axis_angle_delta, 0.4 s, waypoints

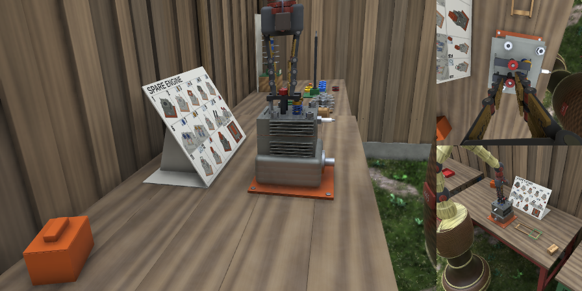R 490 -170 245, -1 0 -100, -98 -18 1, 25. Base. Camera 390 629 381, 31 -89 -33, -95 -30 -7

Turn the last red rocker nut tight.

position: -0.1 0.0 0.1; rotation: -0.02 -0.31 -0.95 0.2; gripper: 0.9
base: 0.0 0.0 0.0
